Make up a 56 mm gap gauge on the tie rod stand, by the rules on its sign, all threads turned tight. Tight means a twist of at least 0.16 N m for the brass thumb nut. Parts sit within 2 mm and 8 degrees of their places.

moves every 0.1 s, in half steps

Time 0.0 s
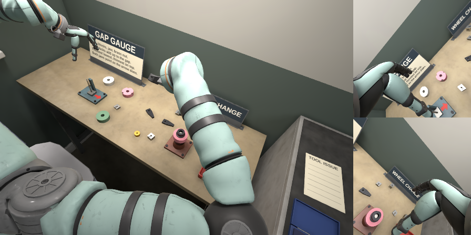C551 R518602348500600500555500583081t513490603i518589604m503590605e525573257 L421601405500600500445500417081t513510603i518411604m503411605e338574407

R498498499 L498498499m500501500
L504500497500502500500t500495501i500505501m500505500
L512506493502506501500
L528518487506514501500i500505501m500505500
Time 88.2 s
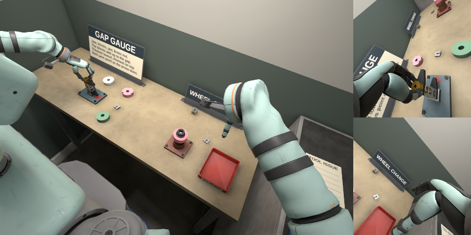C551 R548602330500600500556500583081t513490603i518589604m503590605e555573239 L404643418500600500403500474016t517474604i518444606m503447605e328580367

hold
hold
L499496493500546500500
L498496495500584500500
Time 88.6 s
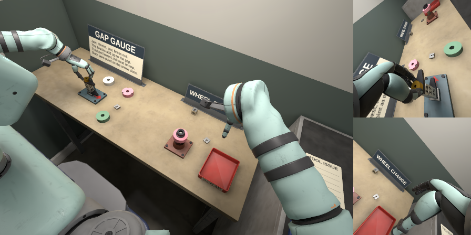C551 R548602329500600500556500583081t513490603i518589604m503590605e555573239 L404643418500600500400500497015t517473604i518443606m503447605e329583368

L501496494500564500500t496481492i499520493
L501496494500526500500
Lt492482493
hold
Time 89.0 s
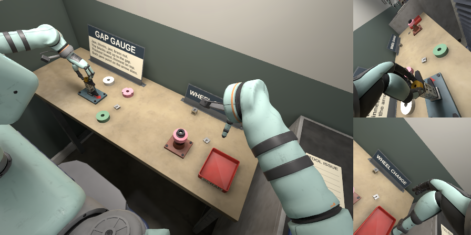C551 R548602329500600500556500583081t513490603i518589604m503590605e555573239 L404643418500600500401500516014t519472603i517443606m502448605e332590372

Lt496487495i500515495m501503498
Lt498495499i500505499m501501500
Lt500501500i500499500m500499500
Li500499500m500498500
Lt499502500i500498500m500497500
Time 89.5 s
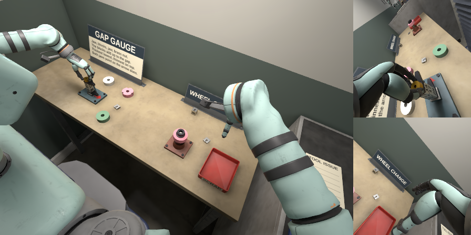C551 R548602329500600500556500583081t513490603i518589604m503590605e555573239 L404643418500600500401500517018t519474604i518442606m502445605e332590372

Lt499502500i500498500m500498500
Lt499506500i500495500m500494500
Lt497507501i500497500m501493500
Lt496506501
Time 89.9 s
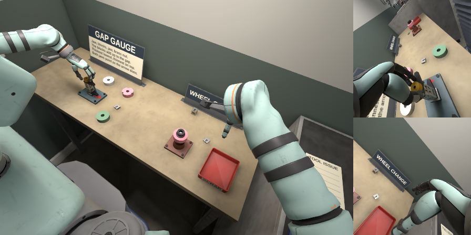C551 R548602329500600500556500583081t513490603i518589604m503590605e555573239 L404643418500600500401500517029t517480604i518438606m502439605e332590372

Lt496504501m501498500
L499496497t497502500m501500500
L499486497t498501500
L498474495t498502500i500499500m501499500
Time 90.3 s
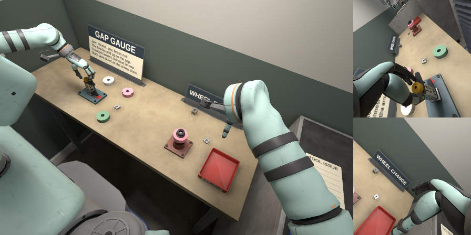C551 R548602329500600500556500583081t513490603i518589604m503590605e555573239 L404641418500600500401500517032t514482605i518438606m503438605e332589372

L495456491t499508500i500493500m500493500
L491438482t499509500i500492500m500491500
L480432464m500493500
L469438449
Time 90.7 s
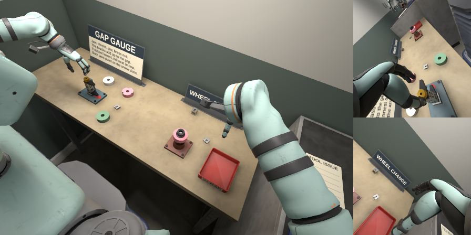C551 R548602329500600500556500583081t513490603i518589604m503590605e555573239 L401629412500600500401500517048t512491605i518430606m503430605e329580368

L474454457
L483470470
L488480479
L490482484500500500500
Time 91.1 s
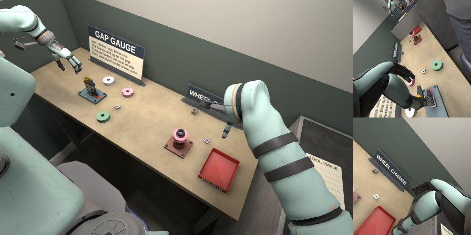C551 R548602329500600500556500583081t513490603i518589604m503590605e555573239 L398623406500600500401500517049t512491605i518430606m504430605e328565360

L488480483e494486484
L488480479e486498482
L488480479e488498483
L492486485
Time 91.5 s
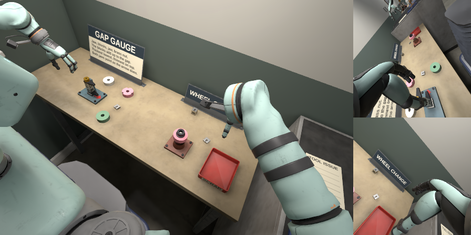C551 R548602329500600500556500583081t513490603i518589604m503590605e555573239 L395619403500600501401500517049t512491605i518430606m504430605e326561356

hold
hold
hold
hold
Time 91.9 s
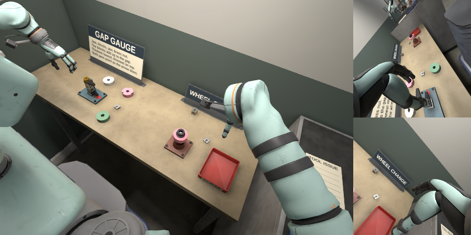C551 R548602329500600500556500583081t513490603i518589604m503590605e555573239 L395619403500600500401500517049t512491605i518430606m504430605e326561355

hold
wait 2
L501496498
hold
hold
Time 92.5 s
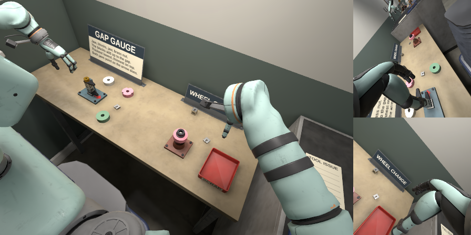C551 R548602329500600500556500583081t513490603i518589604m503590605e555573239 L396619403500600500401500517049t512491605i518430606m504430605e326561355

hold
hold
hold
hold
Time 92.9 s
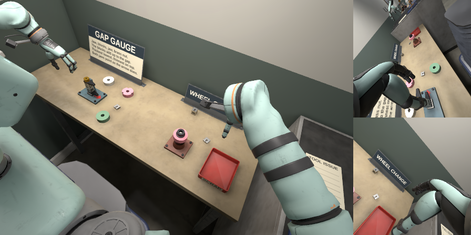C551 R548602329500600500556500583081t513490603i518589604m503590605e555573239 L395619403500600500401500517049t512491605i518430606m504430605e326561355

hold
hold
hold
hold
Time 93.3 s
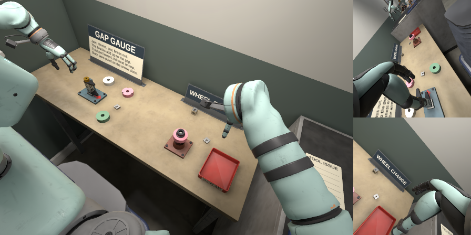C551 R548602329500600500556500583081t513490603i518589604m503590605e555573239 L395619403500600500401500517049t512491605i518430606m504430605e326561355

done
